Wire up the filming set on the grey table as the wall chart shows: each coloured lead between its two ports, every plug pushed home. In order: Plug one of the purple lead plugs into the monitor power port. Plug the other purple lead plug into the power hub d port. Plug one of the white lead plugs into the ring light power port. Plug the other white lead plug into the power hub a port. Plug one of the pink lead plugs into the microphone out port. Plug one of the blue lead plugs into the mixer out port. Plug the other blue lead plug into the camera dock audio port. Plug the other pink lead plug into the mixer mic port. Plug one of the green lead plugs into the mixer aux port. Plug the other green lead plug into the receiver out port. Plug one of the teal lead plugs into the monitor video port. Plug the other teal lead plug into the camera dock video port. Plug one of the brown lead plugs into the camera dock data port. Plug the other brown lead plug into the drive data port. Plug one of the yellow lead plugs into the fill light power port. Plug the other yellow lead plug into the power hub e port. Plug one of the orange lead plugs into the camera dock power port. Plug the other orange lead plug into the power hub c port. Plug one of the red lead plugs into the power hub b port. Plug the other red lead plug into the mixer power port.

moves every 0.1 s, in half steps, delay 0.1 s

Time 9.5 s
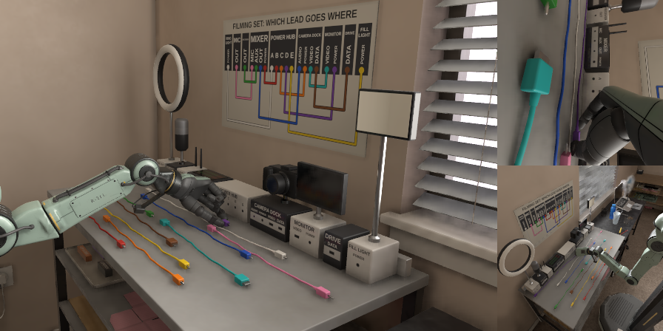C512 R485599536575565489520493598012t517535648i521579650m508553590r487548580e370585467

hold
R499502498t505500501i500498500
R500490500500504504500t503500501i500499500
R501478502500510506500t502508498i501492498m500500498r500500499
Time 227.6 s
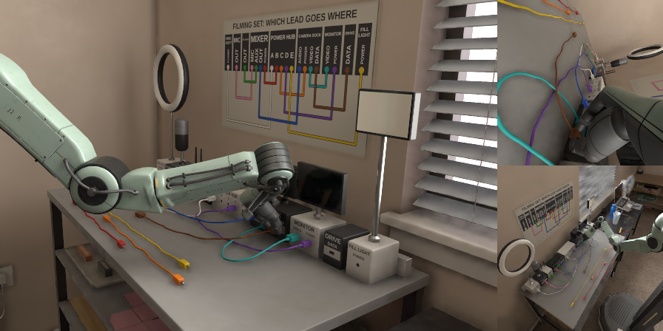C512 R519592506542582538441494580005t520539649i522572650m509554576r487551568e432557462

Rt500521493i503480493
Rt501523492i503477491
Rt502525491i504475490
R505502507500502500500t502530488i505470487
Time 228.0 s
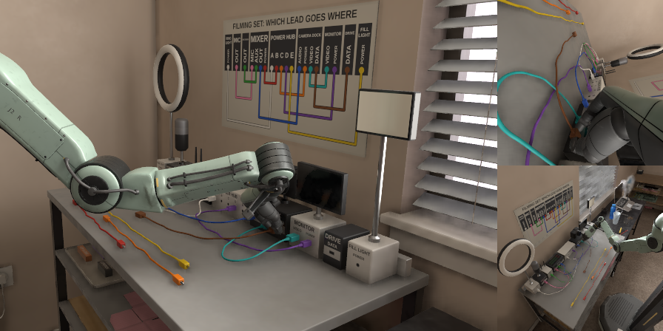C512 R519592506542582538441494580005t519539649i521572650m509554576r487551568e433557462

R505502507500504500500
R505502507499506498500t502530488i504469486
R506504509499508498500
hold
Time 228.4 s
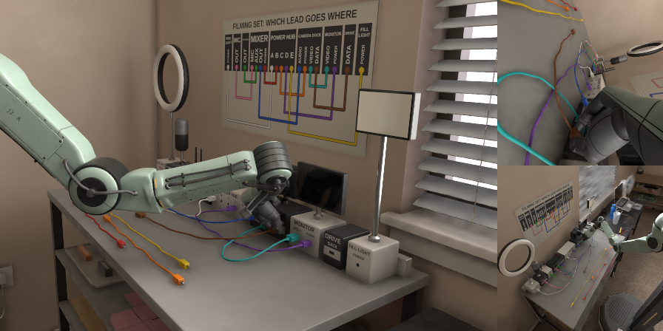C512 R520592506544583535444494583004t519540648i523572650m509554576r487551568e431558462

hold
hold
R508504510
R511504511
R511504511
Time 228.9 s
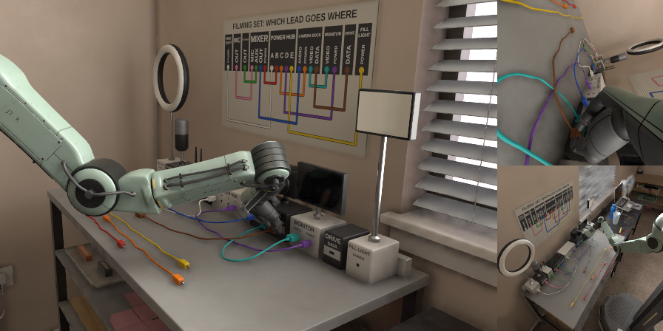C512 R520592507544583535445494583004t519539648i522571650m509554576r487551568e431558463

R513504512502500499500
R514506514
R513506512t504531488
R511504513501498497500
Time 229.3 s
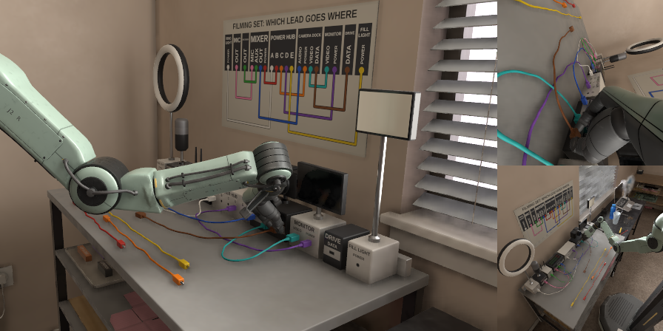C512 R521592507544583536445493583004t519539648i522571650m509554576r487551568e432557463

R514504514
hold
hold
R507506508500500500500t503528489i504473488
R503504503500498500500t502524492i503477491
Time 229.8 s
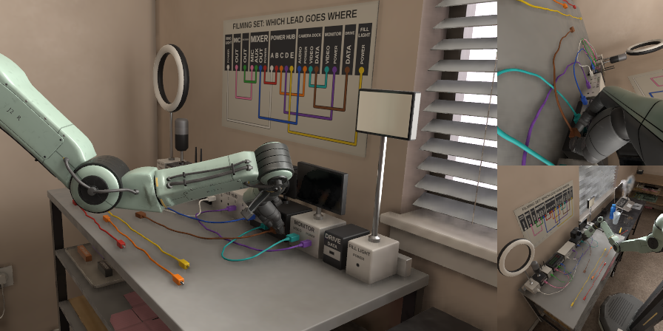C512 R521592507544582536444494582004t520539648i522571650m509554576r487551568e432557463

R498504501500496500500t502520493i503480492
R495502498t502518495i503482494
R495502498500498500500t502517495i502484495
Rt502516495i502485495
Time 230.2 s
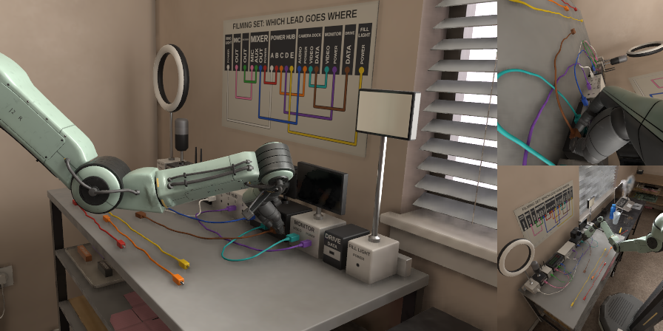C512 R520592507543582537442494581005t519539649i522571650m509554576r487551568e432557463

Rt503515496i502486495
Rt503514496i502487495
Rt502510497i501490497
R498502501t501504499i501497499
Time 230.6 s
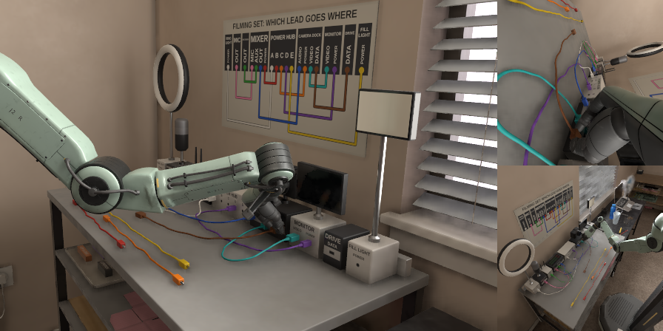C512 R520592507543582537442494581005t519538649i521572650m509554576r487551568e432557462

Rt500499500i500500501
R498500501i500501500
R498498501
R497496499t500499500i500501500
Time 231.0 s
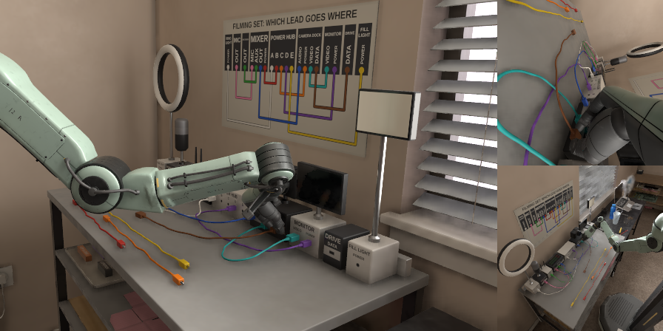C512 R520592507543582537442494581008t518537649i521573651m509554576r487551568e432557462

R494492496t501497500i500504500
R489486494t501496500i500505500
R486482491t500498500
R487482490
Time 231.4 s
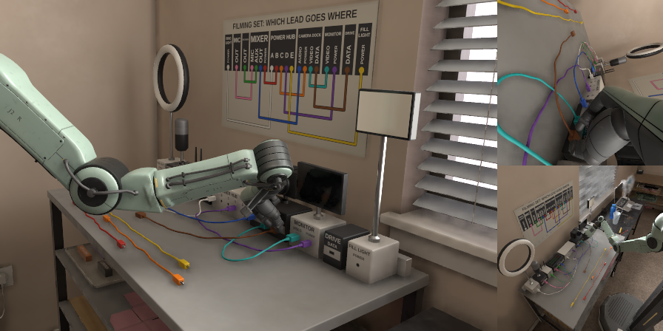C512 R519590506543582537442494581012t519534649i521575650m509554576r487551568e432558462

R486486491t500501500i499501500m500499506r500498505
R473490502497506503500m500499507r500497508
R459492516495512509500t501501500r500497508
R448492527492518512500i500499500r500499506
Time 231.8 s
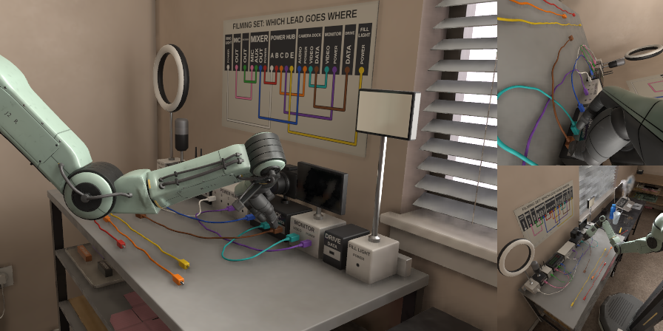C512 R515587505543583536443494582013t519534649i521578650m509553580r487549572e428561462

R445492528489522515500m499500503r500500504
R445494528488526518500
R446496528488526520500m500500503r500500502
R450496526491526521500m500500503
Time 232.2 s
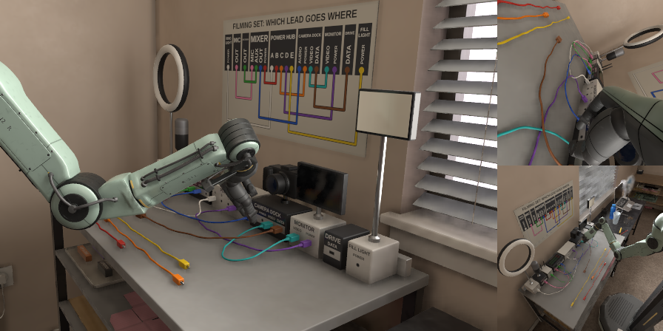C512 R501586511537591520461496592012t519534649i521578650m508553584r487548579e417569467

R454496525494528522500
R456496524494528522500m500500503
R459496521494528522500m500500503
R461498520496528523500
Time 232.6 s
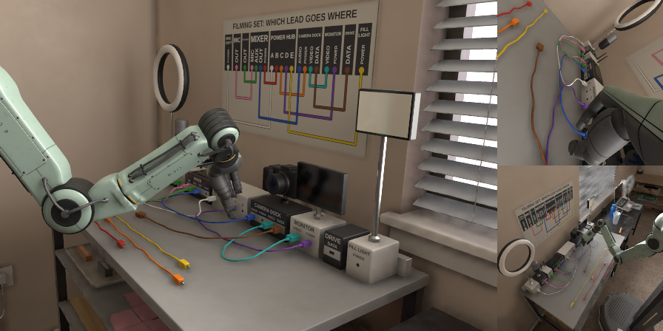C512 R491585515526596509480496598012t519534649i521578650m508552587r487548580e413571470

R461498520496526523500
R462498519498526522500
R462500519498528522500
R464500517500528522500
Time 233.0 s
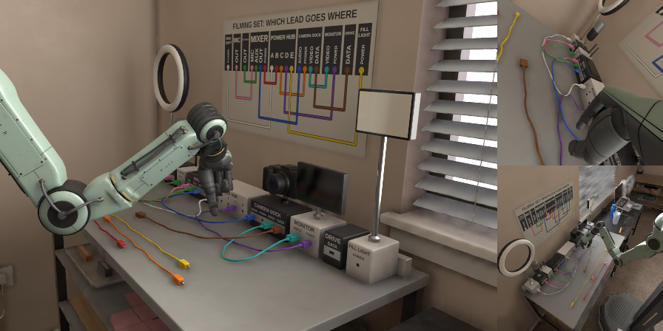C512 R482585519510599502502498600012t519534649i521577650m508552589r487548580e409573472

R464500517503528523500
R463502515503528523500
R461502515503528523500
R461502515504528522500
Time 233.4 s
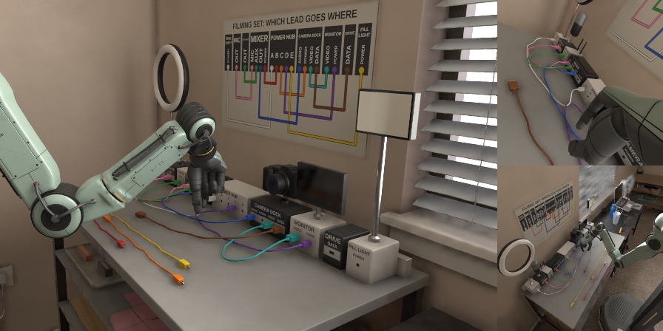C512 R473585523493600502524499597012t519534649i521577650m508552589r487548580e405575473

R461502515506526521500
R458502514508526520500
R456504515508528520500
R455504516510528520500
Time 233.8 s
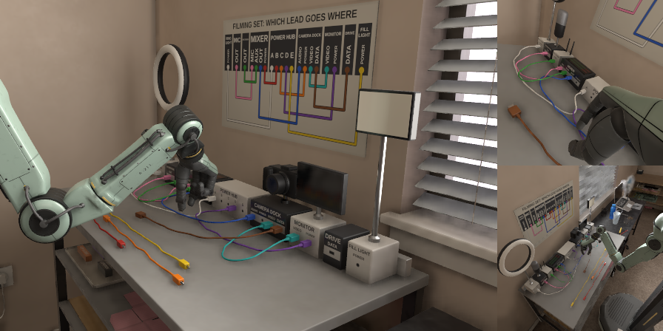C512 R463585527478597510544501590012t519534649i521577650m508552589r487548580e398578472

R453506517512528519500
R448508516512528519500
R443508518512528519500
R441508519513526516500
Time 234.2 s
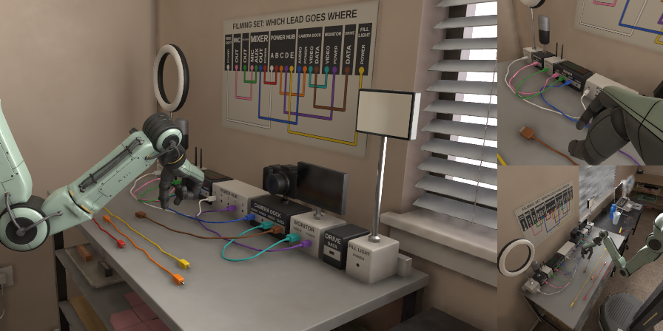C512 R452586531468592524563502578012t519534649i521577650m508552589r487548580e386582470

R441508519511522513500
R447508519507514508500
R457506517504506505500
R478504509
